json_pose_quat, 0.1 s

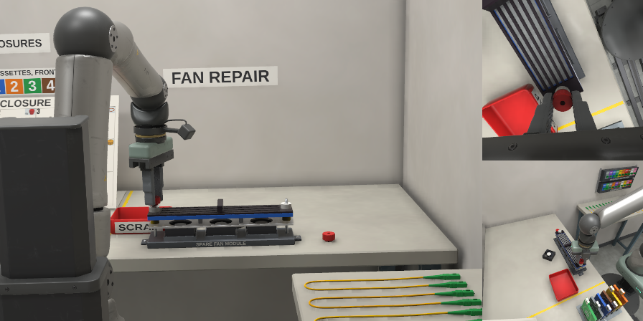R 465 -84 99, 0 0 -100, -93 38 0, 24. Camera -1164 -250 501, 98 -1 -20, -2 -100 -2
{"arm": {"position": [0.465, -0.084, 0.099], "rotation": [0.000, -0.557, 0.830, -0.001], "gripper": 0.024}}

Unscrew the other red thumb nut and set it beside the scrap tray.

{"arm": {"position": [0.465, -0.084, 0.102], "rotation": [0.001, -0.739, 0.674, -0.001], "gripper": 0.013}}
